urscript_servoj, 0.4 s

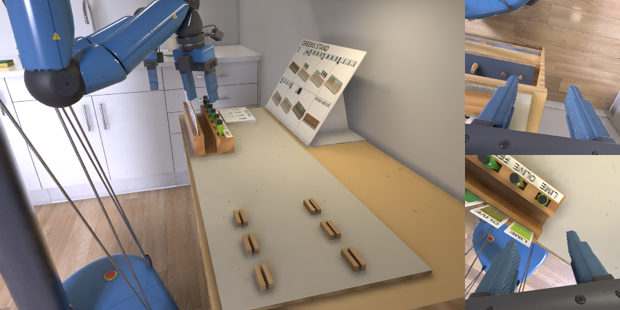R joints -11 -10 130 0 -110 167, 375 -159 181, 15 3 -99, 40 -92 4, 60. L joints 9 -3 114 1 -111 -30, 404 264 134, 0 -1 -100, 37 93 -1, 60. Torso joints 778. Base. Camera -3 -861 387, 50 75 -43, 83 -56 -3
servoj([-0.1908, -0.1824, 2.2645, -0.0037, -1.9250, 2.9204]) # right
rq_move(93) # right
servoj([0.1587, -0.0506, 1.9877, 0.0143, -1.9401, -0.5288]) # left
rq_move(93) # left
set_torso([0.778])
set_base([0.000, 0.000, 0.0000])

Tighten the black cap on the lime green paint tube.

halt
